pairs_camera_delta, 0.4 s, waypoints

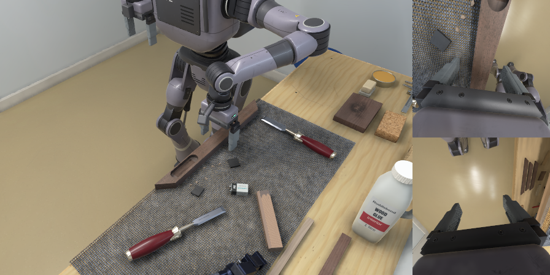R -215 -337 1049, 1 71 70, 77 44 -46, 94. L 36 -1 931, 0 72 69, -76 -44 47, 94. Camera 677, -1 -71 -70

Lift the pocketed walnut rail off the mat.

R: position x=+0 y=+0 z=+0 | L: position x=+0 y=+5 z=+4 grip=-34
